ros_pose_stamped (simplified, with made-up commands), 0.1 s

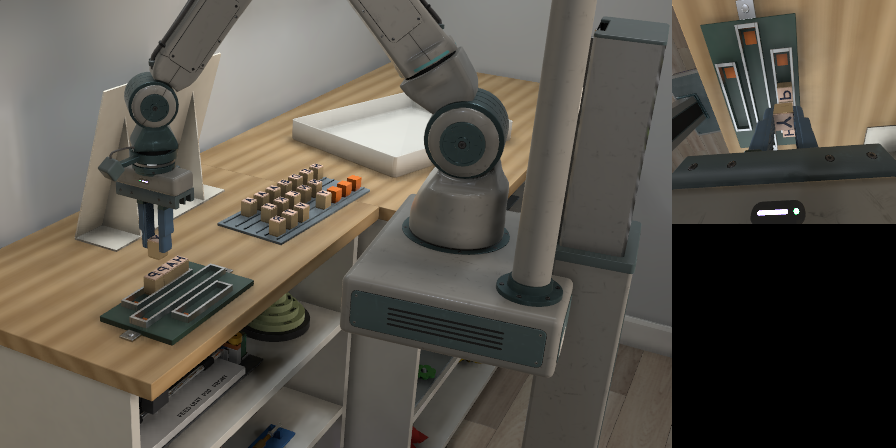R 487 166 897, -1 -1 -100, 99 -14 -1, 21. Base. Camera -176 1294 1505, 29 -87 -40, -94 -34 5
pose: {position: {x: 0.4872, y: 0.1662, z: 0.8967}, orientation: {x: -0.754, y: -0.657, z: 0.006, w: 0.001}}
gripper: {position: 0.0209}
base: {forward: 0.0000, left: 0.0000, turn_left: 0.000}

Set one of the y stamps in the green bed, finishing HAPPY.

pose: {position: {x: 0.4946, y: 0.1955, z: 0.8835}, orientation: {x: -0.751, y: -0.660, z: 0.000, w: 0.000}}
gripper: {position: 0.0129}
